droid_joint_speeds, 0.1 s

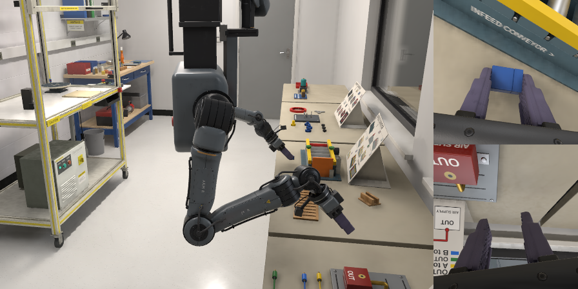R joints -14 8 3 133 -9 -80 7, 451 -284 1000, 63 -9 -77, -4 99 -15, 40. L joints -12 65 2 67 -35 11 -114, 467 666 893, 70 -10 -71, 5 -98 19, 37. Torso joints 506. Base. Camera 7 -1446 1657, 3 95 -31, 100 -3 0

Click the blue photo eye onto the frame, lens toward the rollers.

[0.00, 0.00, 0.00, 0.00, 0.00, 0.00, 0.00, 0.58, 0.02, -0.10, 0.19, -0.02, -0.19, -0.10, 0.56, 0.71, 0.000, 0.000, 0.000, 0.00]
